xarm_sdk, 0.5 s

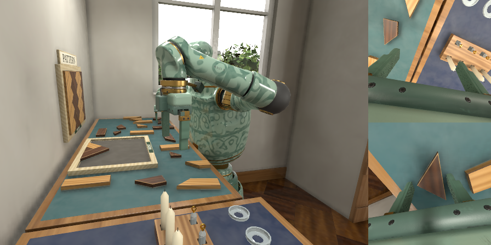R 167 -546 24, 0 0 -100, 92 -39 0, 64. L 482 456 214, -1 0 -100, 0 100 0, 110. Base. Camera 685 936 378, -42 -88 -23, -90 43 3
right.set_servo_cartesian([166.7, -545.5, 24.5, 179.9, 0.3, 67.2])
right.set_gripper_position(492)
left.set_servo_cartesian([481.8, 455.8, 213.6, 179.8, -0.6, -179.8])
left.set_gripper_position(850)
base.move(0.0, 0.0, 0.0)

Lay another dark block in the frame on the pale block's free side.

right.set_servo_cartesian([167.3, -545.5, 33.0, 180.0, 0.3, 67.2])
right.set_gripper_position(295)
left.set_servo_cartesian([481.9, 455.8, 213.5, 179.8, -0.7, -179.8])
base.move(0.1, 0.1, 0.0)
